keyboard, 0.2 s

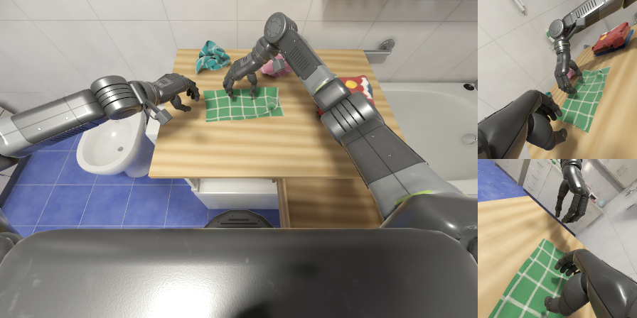R 9 477 488, -1 100 -1, -100 -1 -9, 56, tips 15 12 124, 21 82 125, 4 83 125, -12 83 122, -27 85 109. L -151 430 401, 20 94 28, -53 34 -78, 24, tips 15 -27 125, 21 -66 126, 4 -66 125, -12 -67 121, -28 -69 109. Base. Head 0 62. Camera 1352, 0 91 43, 100 0 0

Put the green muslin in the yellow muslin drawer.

-
